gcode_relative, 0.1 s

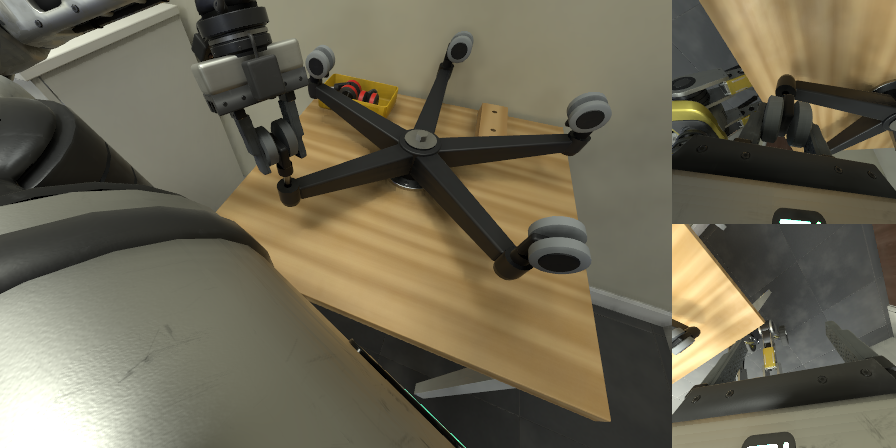R 367 -286 250, 0 0 -100, 0 -100 0, 110. L 246 294 157, -6 -34 -94, 98 -18 0, 45. Base. Head 43 54. Camera 93 50 388, 43 40 -81, 68 -73 0

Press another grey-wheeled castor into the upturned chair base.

T2 G91 G1 X-0.1 Y-0.4 Z-4.6 A0.0 B0.0 C0.0 S34.7
